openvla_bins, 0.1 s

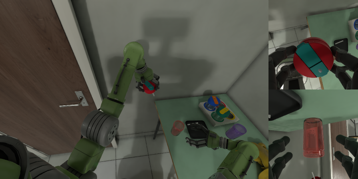R 360 279 734, -76 -7 64, -54 61 -57, 89, tips 18 -53 146, 18 52 147, -18 52 147, -18 -52 147. L 86 -15 657, 35 54 77, 93 -13 -33, 62, tips 19 38 146, 18 -39 146, -18 -36 146, -18 37 146. Base. Camera 811, 0 -68 -73

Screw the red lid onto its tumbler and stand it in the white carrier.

125 127 131 128 128 128 180 128 128 128 128 128 128 128 128 128 128 128 128 128 128 128 128 128 128 96 128 128 128 128 128 128 128 128 128 128 128 128 128 128 128
